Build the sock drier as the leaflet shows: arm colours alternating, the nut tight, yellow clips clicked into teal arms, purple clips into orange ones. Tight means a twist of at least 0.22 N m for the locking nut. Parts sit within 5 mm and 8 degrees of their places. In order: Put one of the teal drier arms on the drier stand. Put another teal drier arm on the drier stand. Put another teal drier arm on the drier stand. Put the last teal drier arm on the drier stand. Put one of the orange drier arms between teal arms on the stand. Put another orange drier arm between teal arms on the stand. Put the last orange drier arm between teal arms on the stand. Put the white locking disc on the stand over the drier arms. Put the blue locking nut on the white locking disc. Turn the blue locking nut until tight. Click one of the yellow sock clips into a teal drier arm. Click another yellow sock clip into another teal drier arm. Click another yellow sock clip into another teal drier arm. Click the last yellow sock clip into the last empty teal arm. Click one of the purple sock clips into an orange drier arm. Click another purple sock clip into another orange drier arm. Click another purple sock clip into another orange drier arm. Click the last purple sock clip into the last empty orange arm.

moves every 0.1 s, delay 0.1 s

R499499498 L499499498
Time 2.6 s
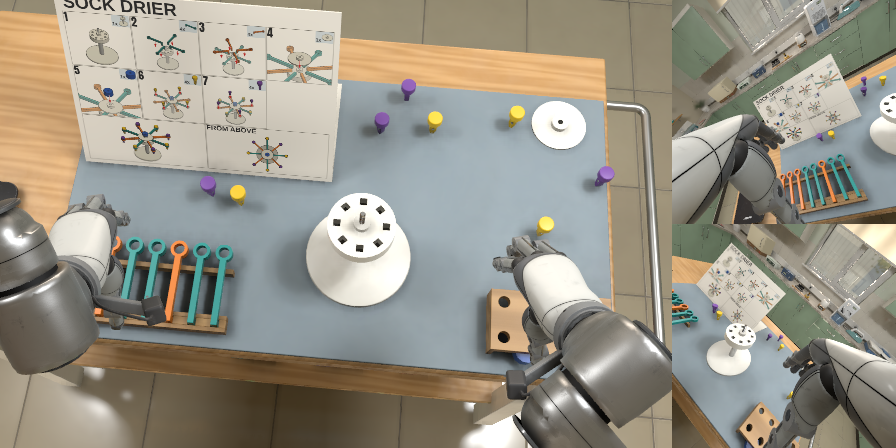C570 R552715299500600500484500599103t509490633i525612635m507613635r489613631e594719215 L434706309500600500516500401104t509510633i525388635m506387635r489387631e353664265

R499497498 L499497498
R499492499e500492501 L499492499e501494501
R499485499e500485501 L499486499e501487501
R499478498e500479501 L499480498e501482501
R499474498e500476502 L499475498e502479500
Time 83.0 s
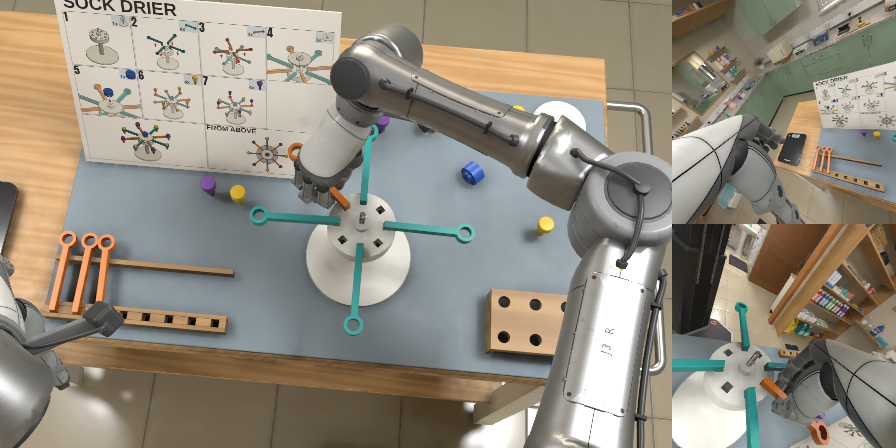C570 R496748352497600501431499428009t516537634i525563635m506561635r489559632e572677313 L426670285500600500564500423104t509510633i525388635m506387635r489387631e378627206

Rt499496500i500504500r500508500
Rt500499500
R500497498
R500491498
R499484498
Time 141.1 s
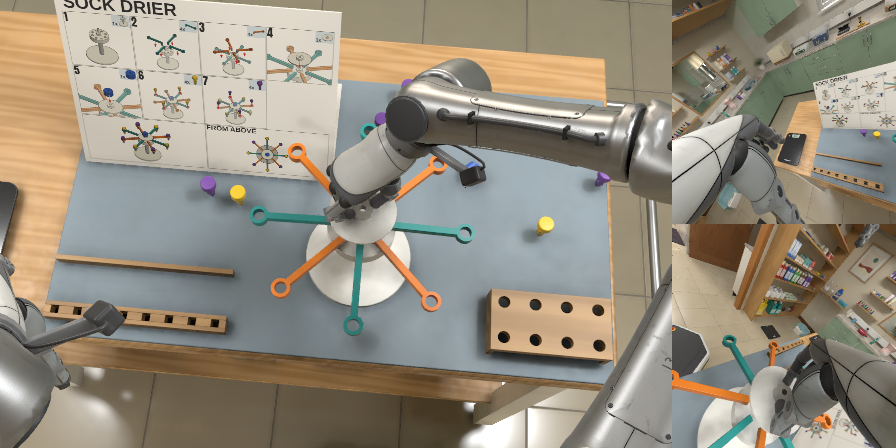C570 R506735339500600500408500461011t517532622i518570623m507548568r489546560e586642303 L426670285500600500564500423104t509510633i525388635m506387635r489387631e378627206

hold
hold
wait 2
R501500499500500501500
R501502500
R501503500500500501500
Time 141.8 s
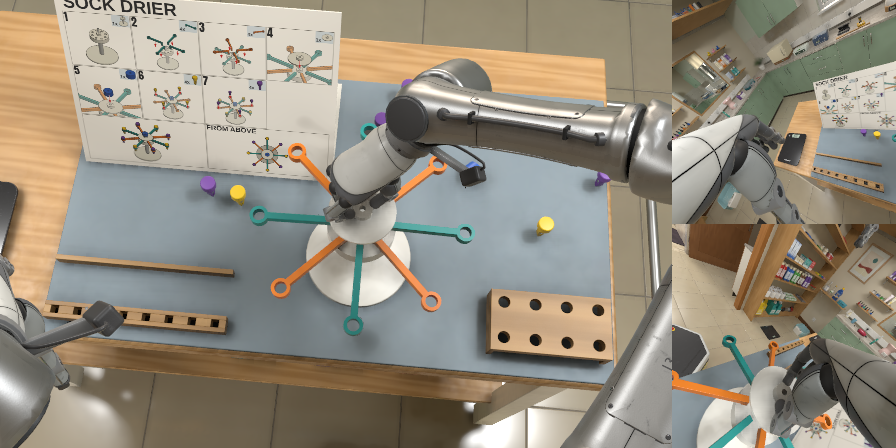C570 R506736339500600500408500461011t517532622i518570623m507548568r489546560e586642303 L426670285500600500564500423104t509510633i525388635m506387635r489387631e378627206

R500503499
R500502498
R500503498
R500504498
R500504498
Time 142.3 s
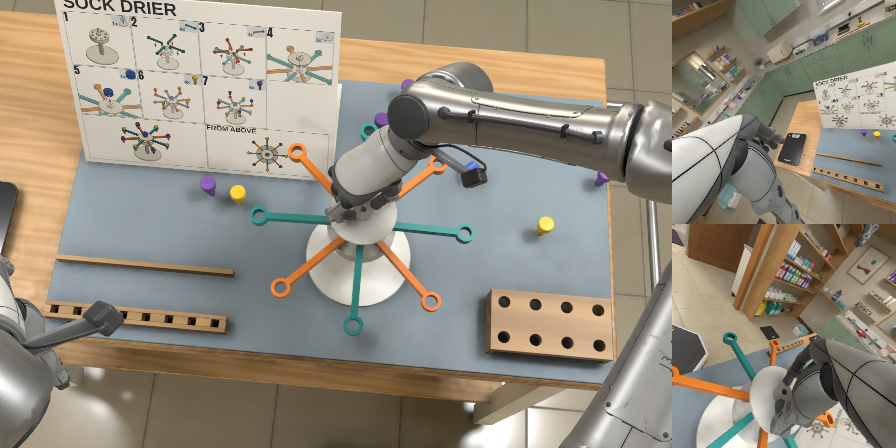C570 R507738340499600500408499461011t517532622i518570623m507548568r489546560e585643303 L426670285500600500564500423104t509510633i525388635m506387635r489387631e378627206

R500504499
R500504499
R500504498
R500504498
R500504498
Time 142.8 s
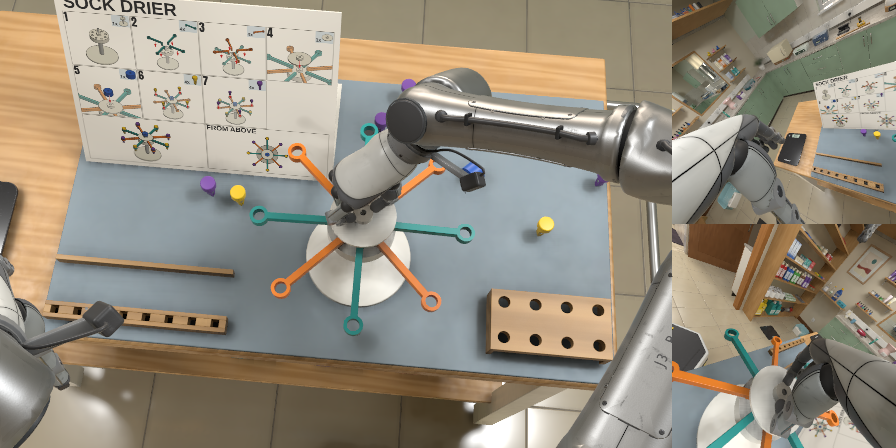C570 R507741340499600500408499461011t517532622i518570623m507548568r489546560e585644304 L426670285500600500564500423104t509510633i525388635m506387635r489387631e378627206

R499504498
R499504498
R500504499
R501504499
R500504498
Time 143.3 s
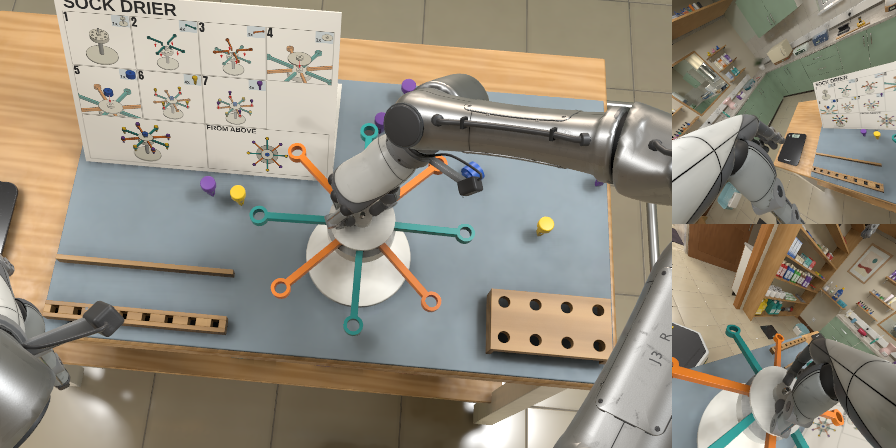C570 R507744340499600500408499462011t517532622i518570623m507548568r489546560e584645305 L426670285500600500564500423104t509510633i525388635m506387635r489387631e378627206

R500503498
hold
hold
Rt501505499r500501500
R500499498500501500500t500502499i500497499
Rt500499500i500501500r500499500
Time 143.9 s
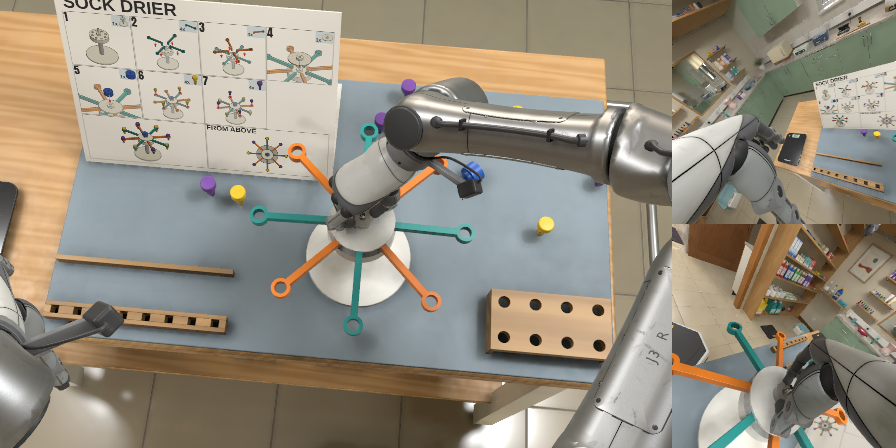C570 R507745340499600500408499461011t517532622i518570623m507548568r489546560e583646305 L426670285500600500564500423104t509510633i525388635m506387635r489387631e378627206

Rr500499500
R500498499i500501500
R500497499t500499500i500501500
R499492498t500498500i500502500
R499486498500499500500t499493500i499506500m500499502r500499502
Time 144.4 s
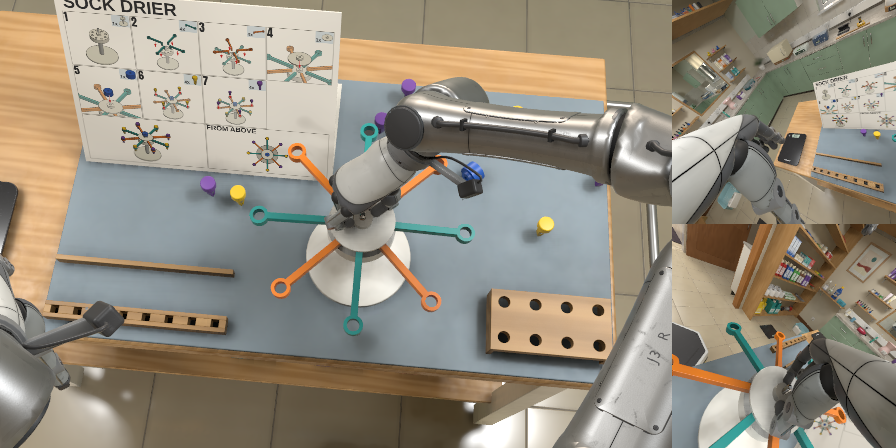C570 R507745340499600500407499462013t516530622i518573623m507548568r489545560e584646305 L426670285500600500564500423104t509510633i525388635m506387635r489387631e378627206

R500481498t499492500i499507500m500499506r500499506
R500479498i499505500m500500506r500500507e501492497
R500480498m500500507r501499506
R500484499m500500506r501499505
R500491499m500500505r500499504
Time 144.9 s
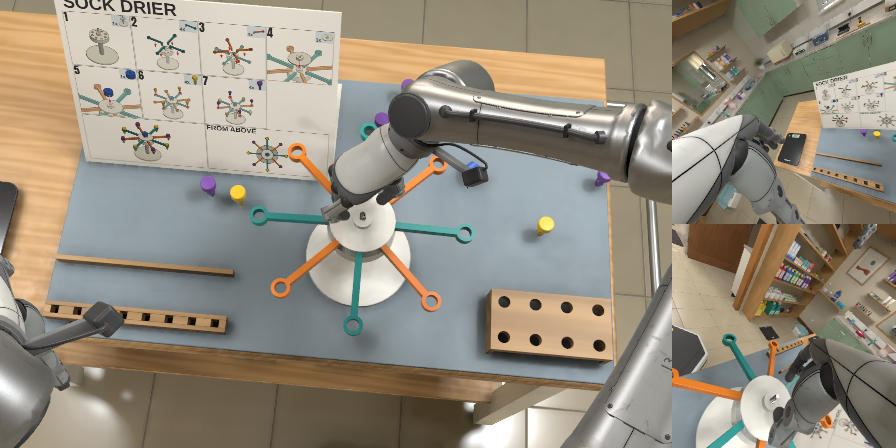C570 R507735340499600500408499462024t515522622i517579623m507547576r489544568e586642303 L426669285500600500564500423104t509510633i525388635m506387635r489387631e378627206

Rm500500503
hold
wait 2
Rt499498503i499504504
Rt497489510i498514511
Rt495477512i499525511
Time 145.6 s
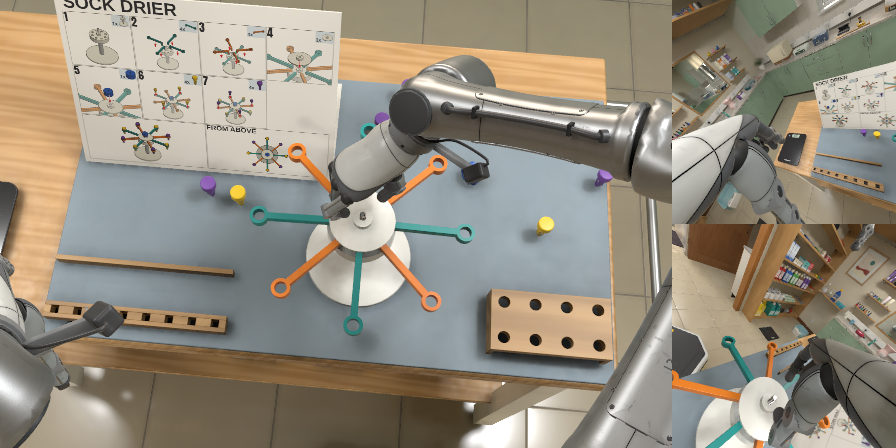C570 R507734340499600499408499462025t515522623i517580624m507547580r489544571e586642302 L426670285500600500564500423104t509510633i525388635m506387635r489387631e378627206

R500499498t495474508i501526506
Rt497479501i502515501
Ri501507499
Rt499495499
hold
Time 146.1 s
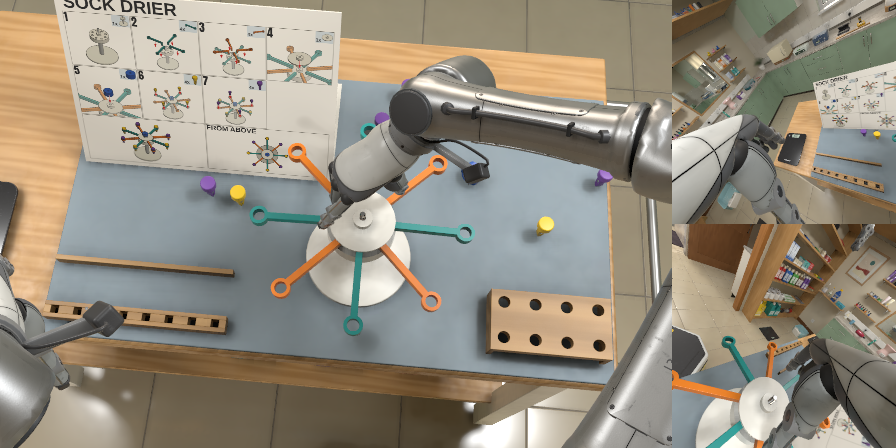C570 R507734340499600499408499462070t509492633i517610635m507547580r489544571e586642302 L426670285500600500564500423104t509510633i525388635m506387635r489387631e378627206

hold
hold
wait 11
R503491501500502500500t501503501i500495501
R508485505498506499500t501507501i500492501
R518488513494515498500t502510501i500489501
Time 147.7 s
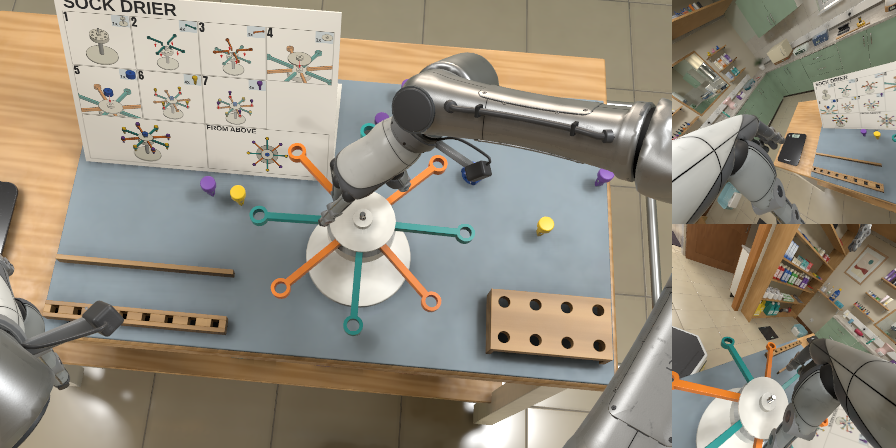C570 R508732341499600499407499464070t509491633i516609635m507547580r489544571e587641302 L425670285500600500564500423104t509510633i525388635m506387635r489387631e378627206

R530496521490523497500t502511500i500490500
R542505530486531498500t502509500i500490500
R549511536483537499500t502509500i500489500e501507502
R552516538482539502500t502509500i500489500e498509504
R551519536484538504500t502510500i500490500e500517505
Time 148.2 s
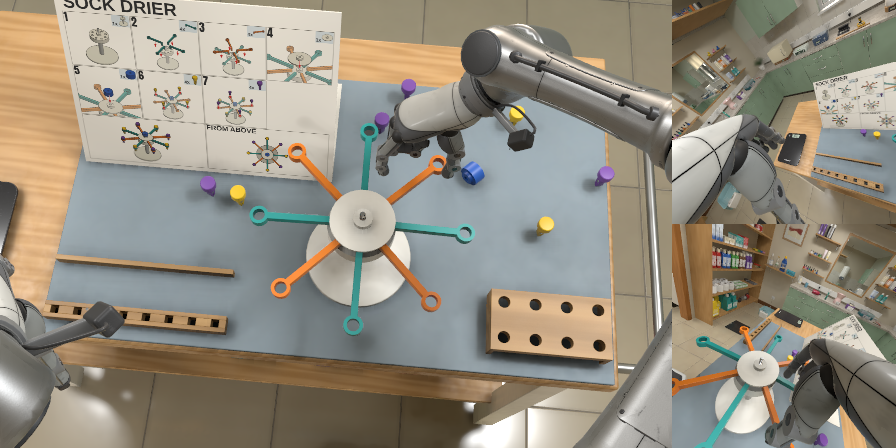C570 R527734355495597475401499516046t511507634i516591636m507547580r489544571e591643299 L426669285500600500564500423104t509510633i525388635m506387635r489387631e378627206

R543520528488531504500t502509500i500496500e503524505
R533520520491524504500t501503500i500497500e506529503
R527520517492521504500t500502500e507533502
R526526516493519505500t500501500e507539500
R526536515495519505500e506545501
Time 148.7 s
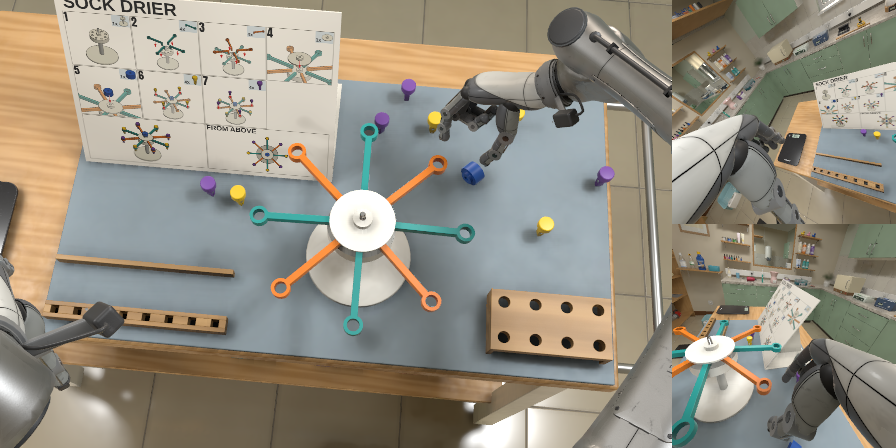C570 R546745369471588463422500562033t513516634i516584636m507547580r489544571e594654300 L426669285500600500564500423104t509510633i525388635m506387635r489387631e378627206

R525546513495518505500i500497500e502551501
R518551510497513504500t500505499i500493499m500500498r500500499e497556501
R511551505499508503500t500500499i500499500m500500501r500500501e492557502
R504542500500504501500t500501500i500503500m500500501e490545501
R500527498m500500501e492531500
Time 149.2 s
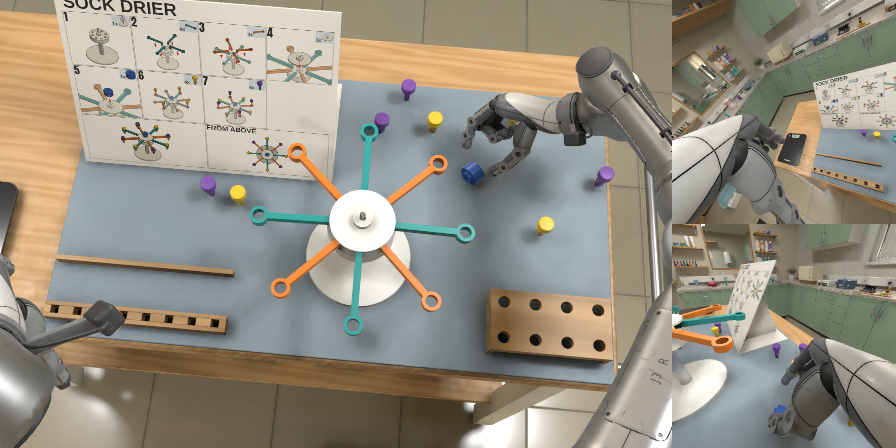C570 R556769375456583465439500579028t513519633i517580635m507547580r489544571e594680300 L426670285500600500564500423104t509510633i525388635m506387635r489387631e378627206

R498512497
hold
hold
hold
R500499498500500500500
hold
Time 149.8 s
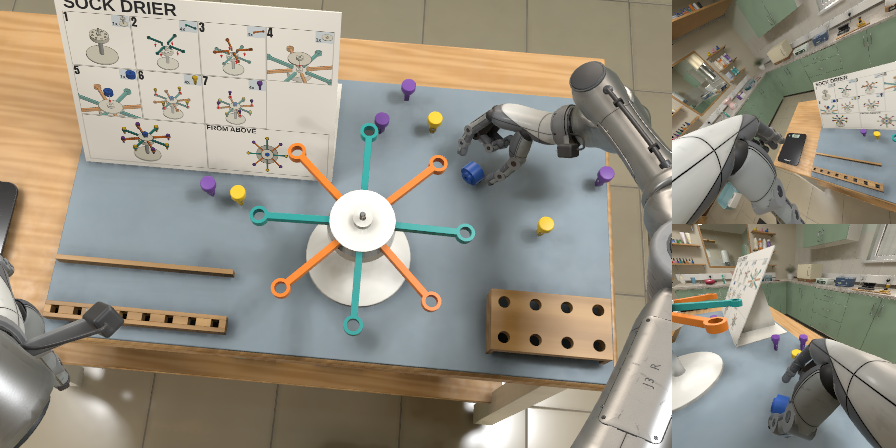C570 R556774375456583466439500579030t513518634i517584635m507547580r489544572e593687300 L426669285500600500564500423104t509510633i525388635m506387635r489387631e378627206

R499502499500501500500
R499507499501503501500
R499510498501503501500e498517498
R499512498e495519498
R500512498500501500500e493518499
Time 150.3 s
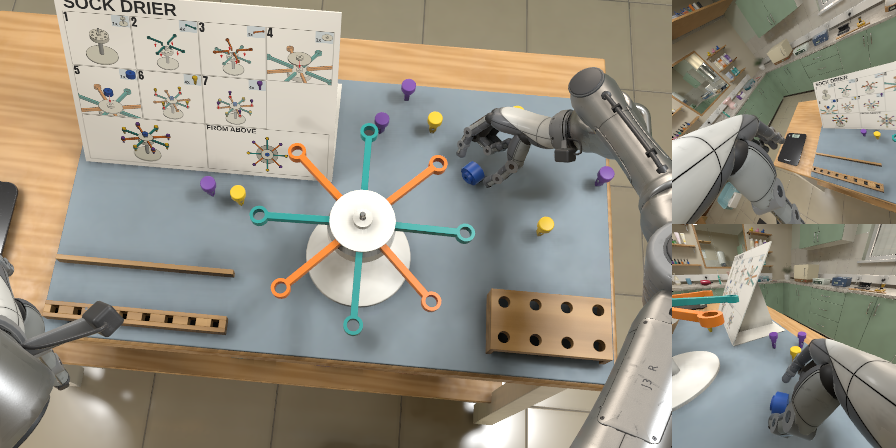C570 R555778375454583468441499581030t513519634i517584635m507547580r489544572e593691299 L425670285500600500564500423104t509510633i525388635m506387635r489387631e378627206

R499511498e492517500
R500507498
hold
hold
hold
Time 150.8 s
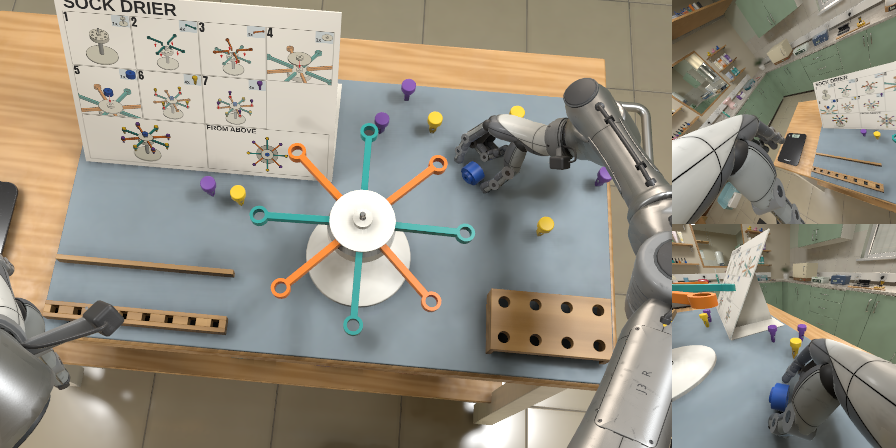C570 R555783375454583468442499581030t513519634i517584635m507547580r489544572e592696299 L426670285500600500564500423104t509510633i525388635m506387635r489387631e378627206

hold
Rt501502500i500498500
Rt501505500i500495500
Rt501505500
Rt501504500i500495500
Rt501503500i500495500
Rt501503500i500495500
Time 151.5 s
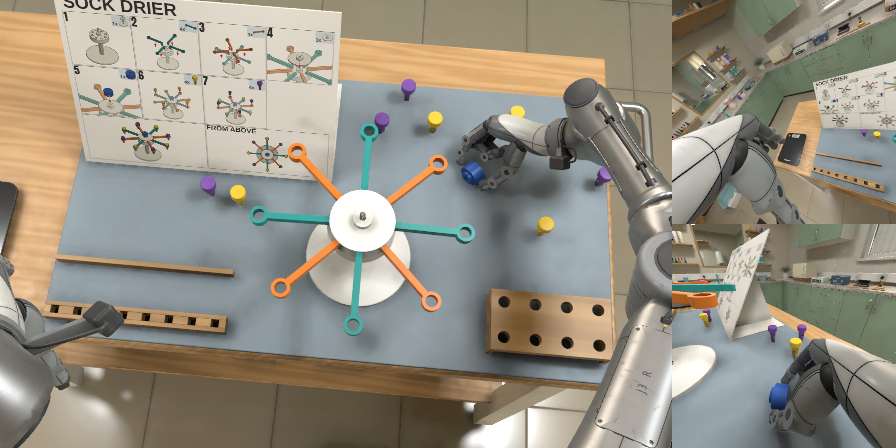C570 R555783375454583468442499581022t514524634i517578635m507547580r489544572e592696299 L426670285500600500564500423104t509510633i525388635m506387635r489387631e378627206

Rt501503500i500495500
Rt501503500i500495500
Rt501504500i500495500
Rt500501500i500498500
Rt500506499i500493498m500500499r500500498
Rt501511497i501488496m500500496r500500497
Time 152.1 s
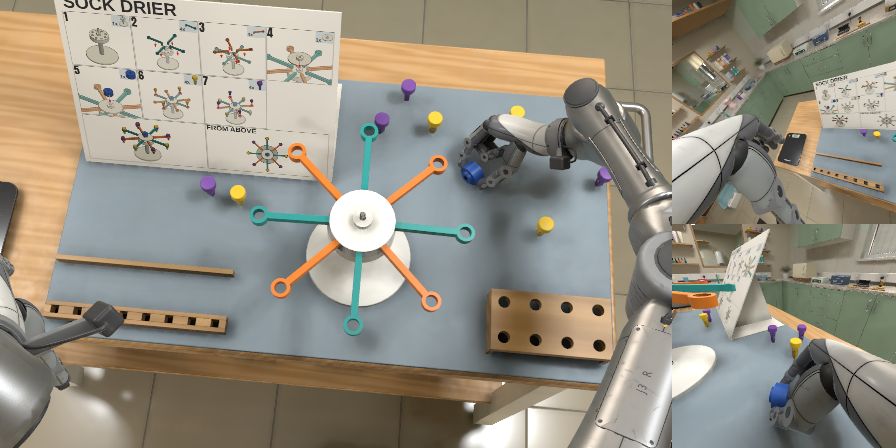C570 R555783375454583468442499581017t515526634i517573636m507547580r489544572e592696299 L426670285500600500564500423104t509510633i525388635m506387635r489387631e378627206

Rt501514497i502486496
Rt501515496i502486496m500500496r500500497
Rt501515497i502487497m500500497r500500497
Rt501515497m500500497r500500497
Rt501515497m500500497r500500497
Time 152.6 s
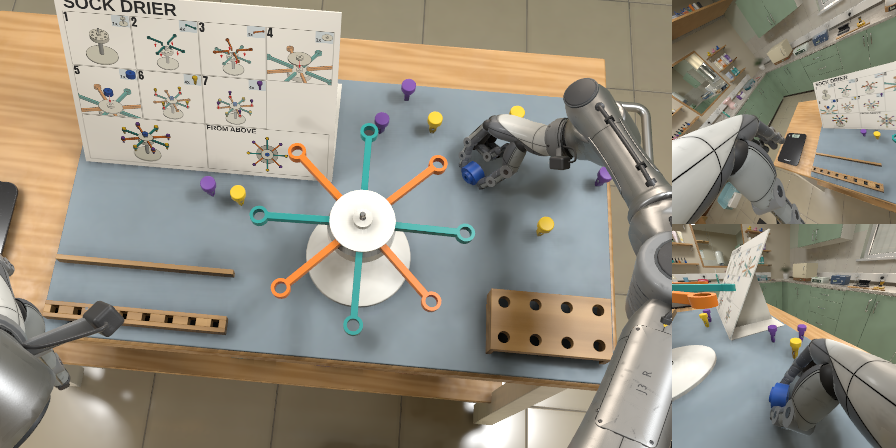C570 R555783375454583468442499581015t515527634i517572635m507547575r489544567e592696299 L426670285500600500564500423104t509510633i525388635m506387635r489387631e378627206

R499496498t501514496m500500497r500501497
R499487498t501514496m500500497r500501497
R500476498t501514497m500500497r500501497e511490495
R501464498t501514497m500501497r500501497e517486491
R500456498t501514497e518482491
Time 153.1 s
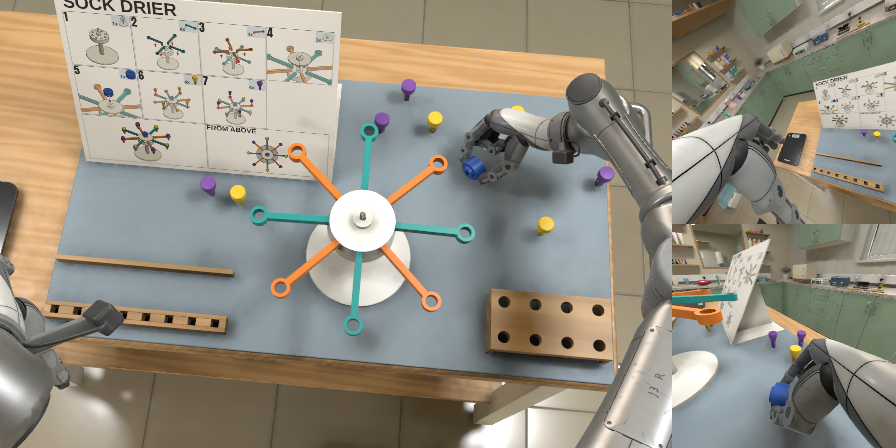C570 R555776375454583468442499582015t515528634i517572635m507547570r489545562e595693297 L426670285500600500564500423104t509510633i525388635m506387635r489387631e378627206

R500452498t501514497r500501498e515476494
R500453498500500500500t501514497m500501499r500501499e513475493
R503455498500499497500t501514497e510475495
R508462497500498492500t501514496
R516478495501497485500t501514496
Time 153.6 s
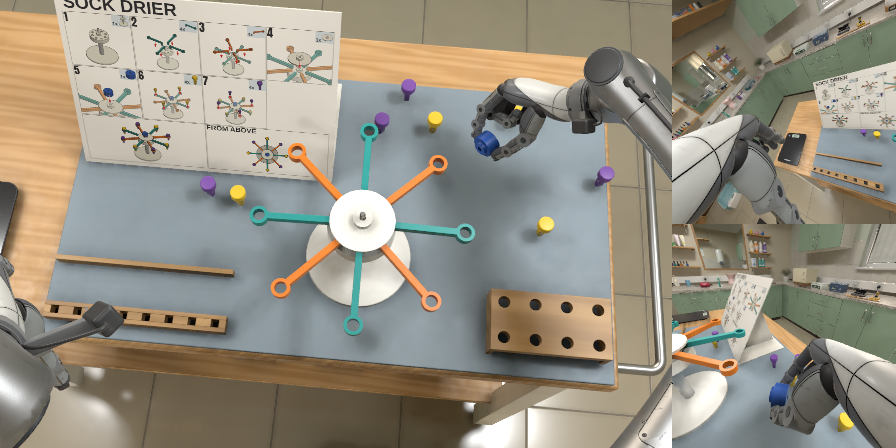C570 R556753375457585468442501581016t515528634i517572635m507549568r489546560e605679292 L426670285500600500564500423104t509510633i525388635m506387635r489387631e378627206

R523495494501495477500t501514496
R529508494502494469500t501514497i502485496
R531512496506492464500t501514497
R526505503511490464500t500514497
R517495509517488465500t500514497i501486496
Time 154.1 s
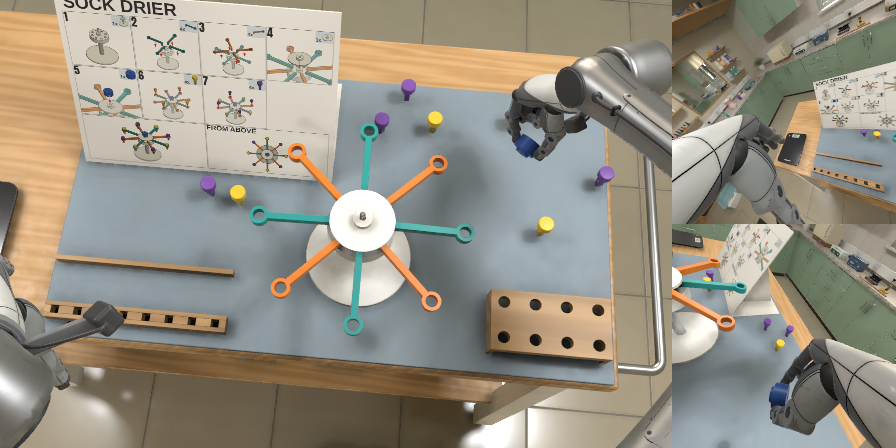C570 R572754374507596472440527576016t515528634i517572635m507549568r489546560e605664292 L426670285500600500564500423104t509510633i525388635m506387635r489387631e378627206

R501485512522486469500t501514496
R484478511526482474500t501514496
R465472506528478480500t501514496
R452471499528476486500t500514497
R445474488524476493500t500514497
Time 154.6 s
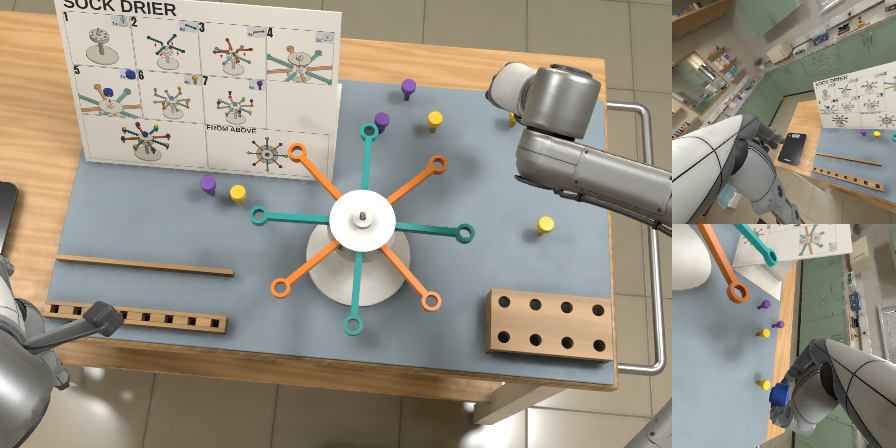C570 R567743381552582522431525568016t515528634i516572635m507549568r489546560e606656290 L426670285500600500564500423104t509510633i525388635m506387635r489387631e378627206

R443478479519476498500t500514497
R444481473516477500500t500514496
R446483470514478502500t500514496
R450485464512478503500t500514496
R454487458510479504500t500514497
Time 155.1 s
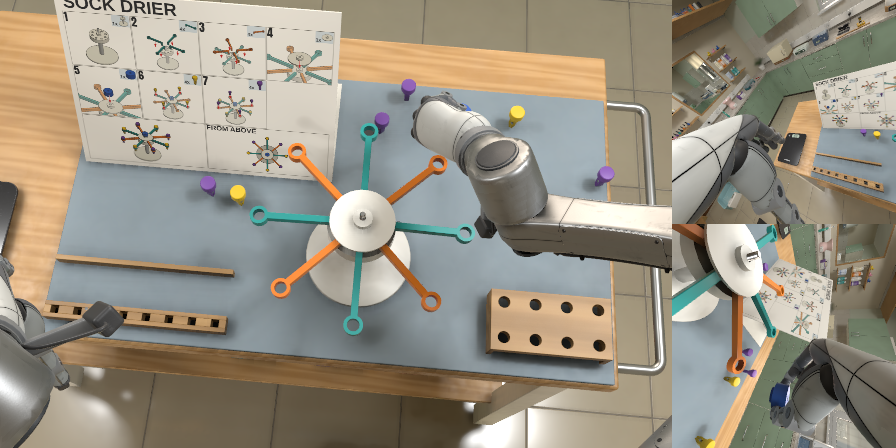C570 R537732371535566566409509540016t515528634i516572635m507549568r489546560e608654287 L426670285500600500564500423104t509510633i525388635m506387635r489387631e378627206

R458489453507479505500t500514497
R460490450505479505500t500514497
R463491450505480505500t500514496
R466494454504482505500t500514496
R472501464503485504500t500514496
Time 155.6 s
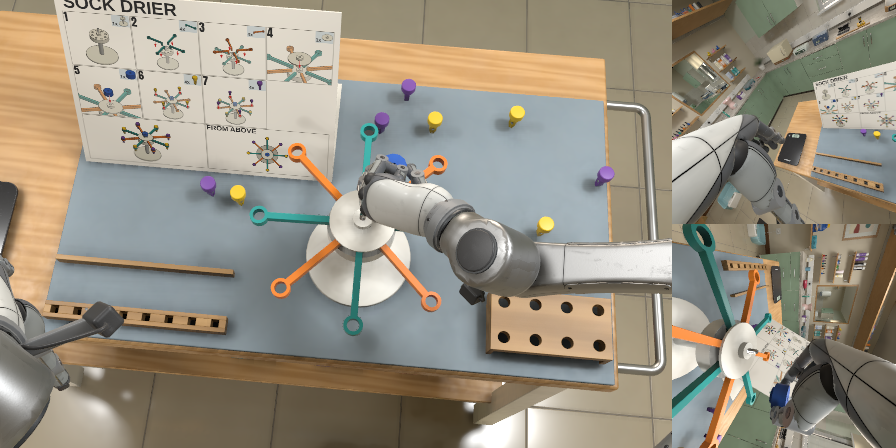C570 R514726347503558581400498505016t515527634i516572635m507549568r489546560e609651285 L426669285500600500564500423104t509510633i525388635m506387635r489387631e378627206

R480507474502489503500t499514497
R489514485501494502500t499514497
R496516493t499514497
R499510497500499500500t499515497
Rt499515496
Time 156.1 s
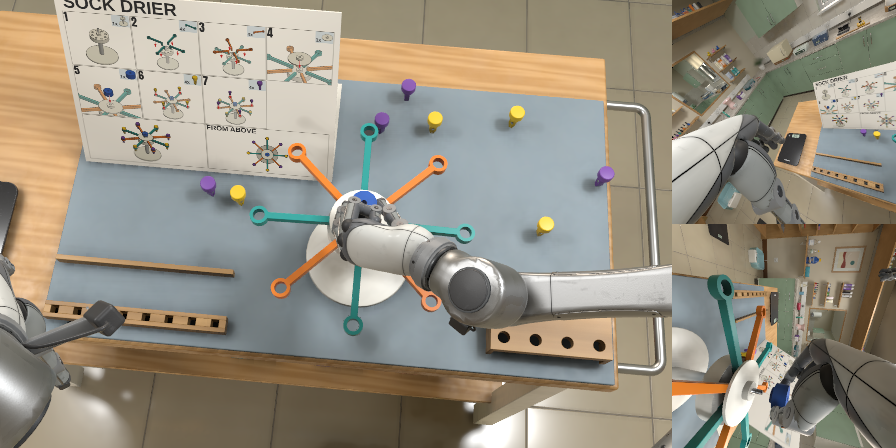C570 R506732338490556582400494492016t515527634i516572635m507549568r489546560e612663285 L426670285500600500564500423104t509510633i525388635m506387635r489387631e378627206

Rt499515496
Rt499514496
Rt499514496
R500499499t499514497
Rt499514497
Rt499514497
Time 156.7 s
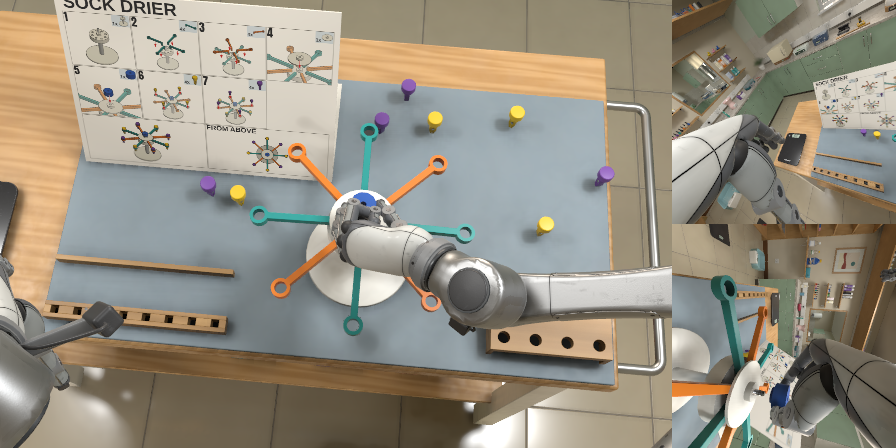C570 R506732338490556582401495492016t515527634i516572635m507549568r489546560e612664285 L426670285500600500564500423104t509510633i525388635m506387635r489387631e378627206

Rt499515496
Rt499515496
Rt499515496
Rt499514496
R501501498t499514496
R501504498t498514497
R501504499t498514497
R501503499t498514497
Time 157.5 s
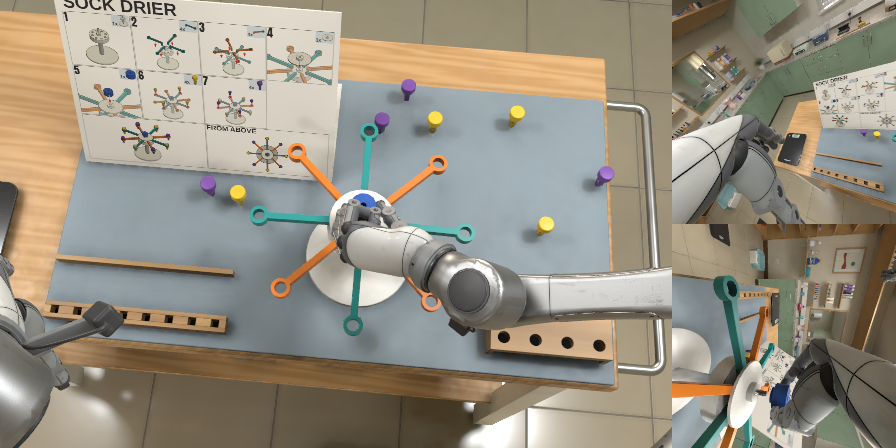C570 R506733337490556582401495492016t515527634i516572635m507549568r489546560e612666285 L426670285500600500564500423104t509510633i525388635m506387635r489387631e378627206

R500503498t498515496e498504502
R500504498t498515496
R500504498t498515496
R500504498t498514496
R500504498t498514496
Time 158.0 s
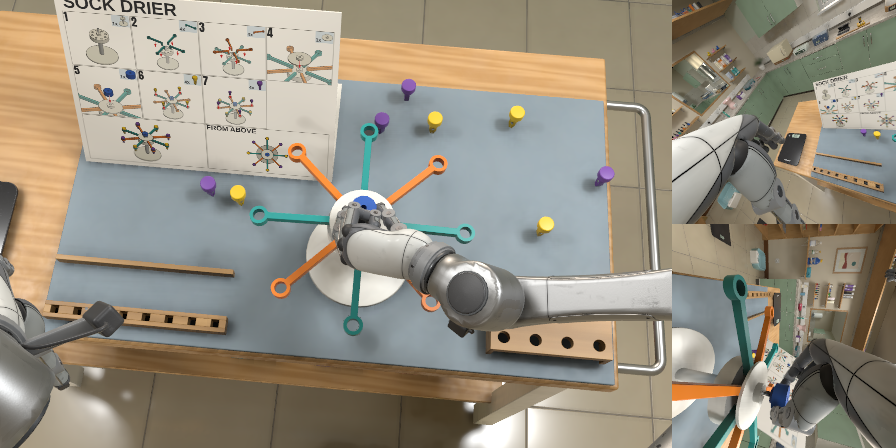C570 R506736338490556582401495492016t515527634i516572635m507549568r489546560e612668285 L426670285500600500564500423104t509510633i525388635m506387635r489387631e378627206

R501503498t498514496
R501502499t498514497
R500502499t498514497
Rt498514497
R500499498t498515496
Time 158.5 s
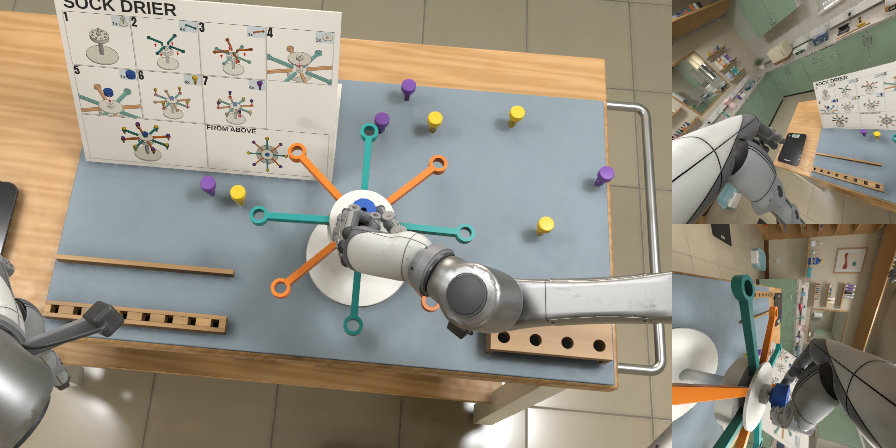C570 R506738338490556582401495492016t515527634i516571635m507549568r489546560e612670285 L426670285500600500564500423104t509510633i525388635m506387635r489387631e378627206

Rt498515496
Rt498514496
Rt498511498i502489498
Rt499504499i500496499
Rt500499500i500501500
hold
Rt500499500i500501500
Rt500499500
Rt500497500i500503500
Rt499494500i500508500m500499504r500499503
Rt499493500i500509500m500498507r500499506
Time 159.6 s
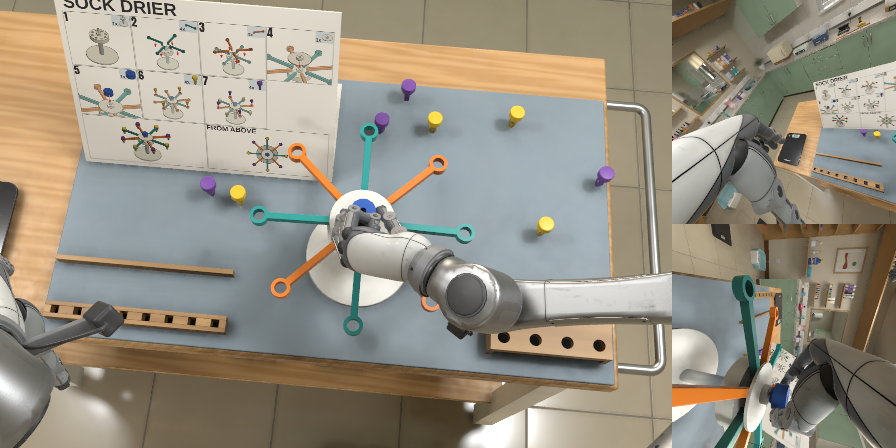C570 R506738338490556582401495492020t514525634i516574636m507549568r489546560e612671285 L426670285500600500564500423104t509510633i525388635m506387635r489387631e378627206

Rt499496500i500506500m500498508r500499507
Rm500499508r500499506
Rr500499505
R500497498r500499504
R500490498m500501502
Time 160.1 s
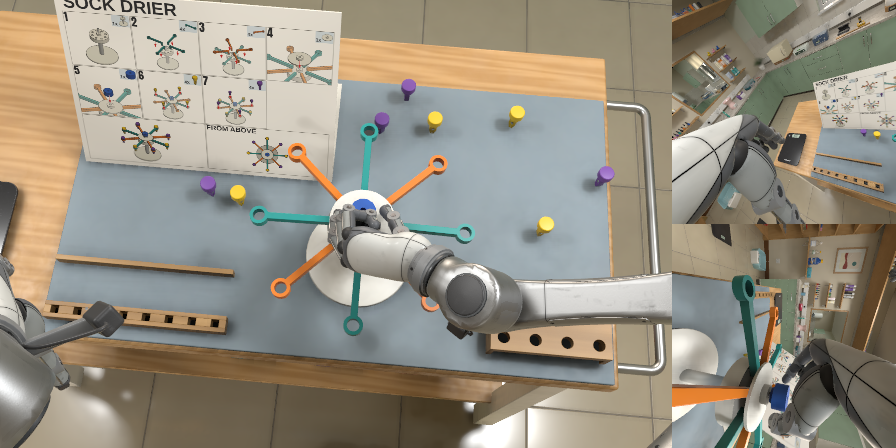C570 R506738338490556582401495492029t513519634i516583636m507546578r489544569e612671285 L426670285500600500564500423104t509510633i525388635m506387635r489387631e378627206

R500482499498501500500
R499478500491505500500
R498478501483510499500
R498482502476515499500
R498486503471518501500
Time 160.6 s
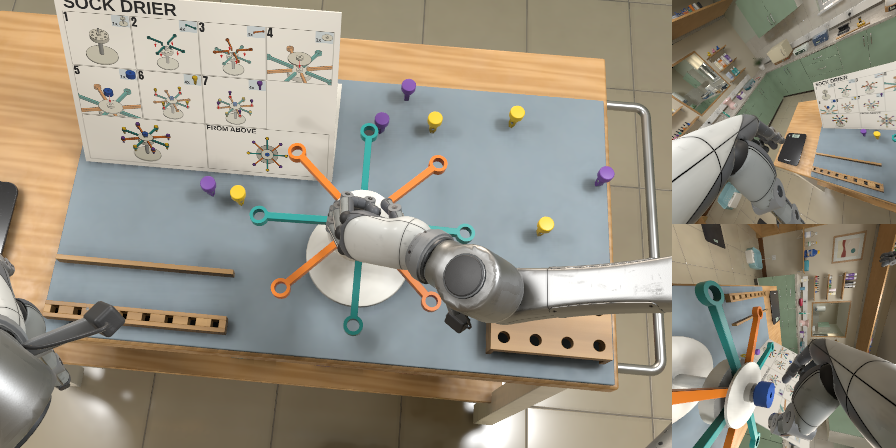C570 R506731338496567574400494500030t513519634i516583636m507547580r489544571e609658286 L426669285500600500564500423104t509510633i525388635m506387635r489387631e378627206

R499488504467520504500
R501489504465520506500
R502491503467514506500
R502492502471506507500
R501494502478494505500
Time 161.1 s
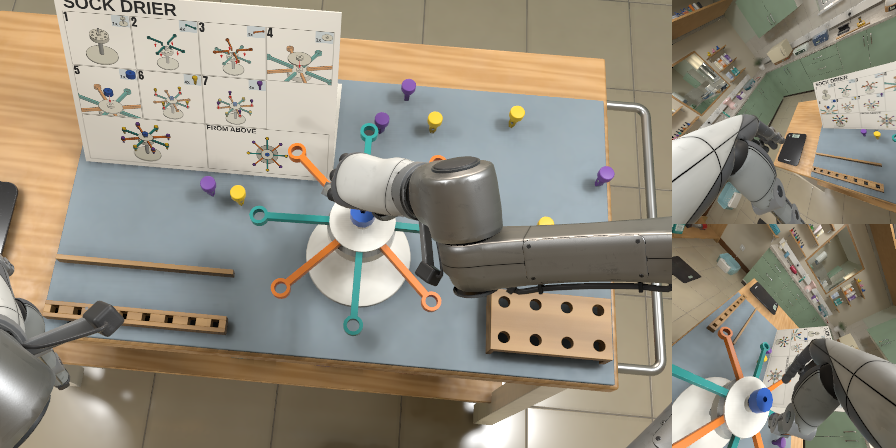C570 R506727339507597524406498533030t513519634i516583636m507547580r489544571e605648289 L426670285500600500564500423104t509510633i525388635m506387635r489387631e378627206

R501497500486480502500
R500499498492469501500
R499500497496462500500
R499501497498459500500
R499501497499458500500
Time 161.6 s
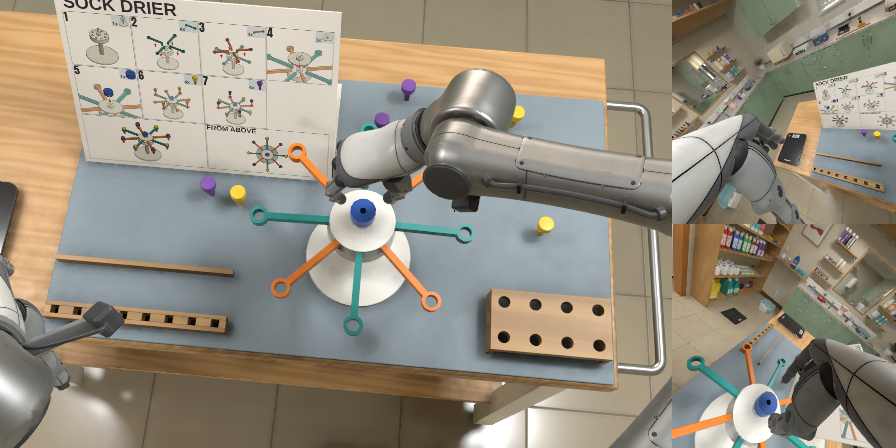C570 R507726339500600501400500495030t513519634i516583636m507547580r489544571e601652294 L426670285500600500564500423104t509510633i525388635m506387635r489387631e378627206

R500501498499457499500
R500502498500457499500
R500503498500458499500
R501503498500458498500
R501502498500457498500e461522521
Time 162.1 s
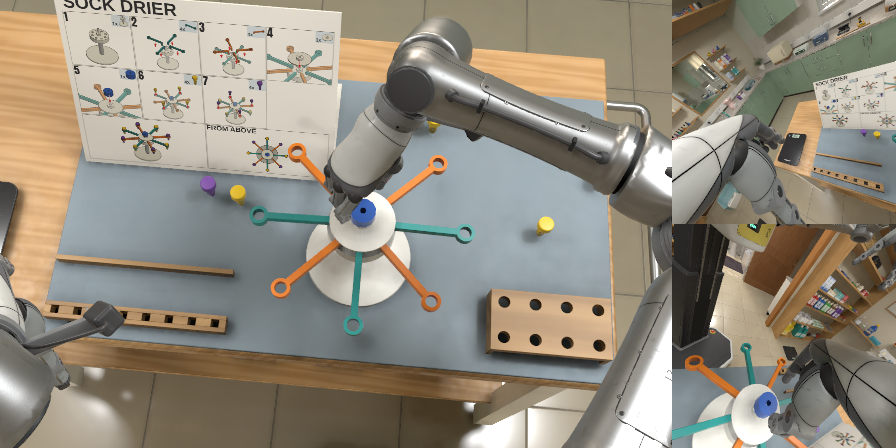C570 R506726339498600501433499426030t513519634i516583636m507547580r489544571e588668305 L426670285500600500564500423104t509510633i525388635m506387635r489387631e378627206

R501502498500457498500
R500502498500458498500e462507517
R500503498500458497500e465492515
R501502499501458498500e468482513
R501502498501458498500e471477510 Le501501502
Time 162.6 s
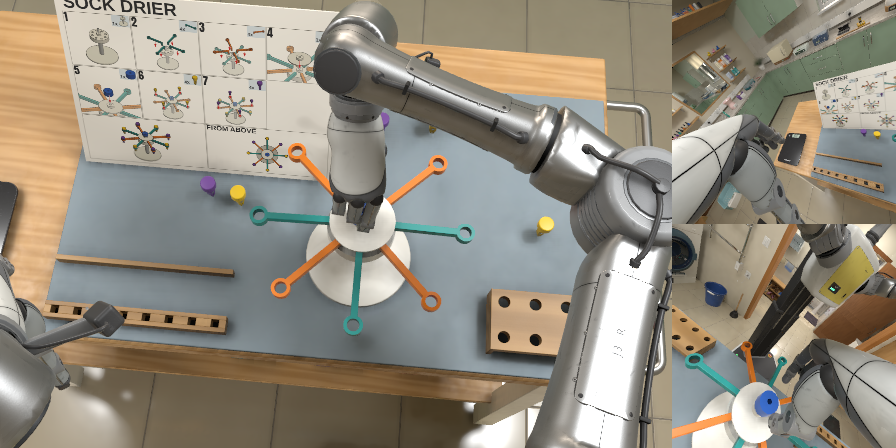C570 R506728339498600499505499400030t513519634i516583636m507547580r489544571e571672314 L426670285500600500564500423104t509510633i525388635m506387635r489387631e378627206

R501502498501458498500e473475508
R501501499501458498500e476476506
R502501499501459499500e480475504
R501502498501460499500e484472501
R501501498501466499500e489479500
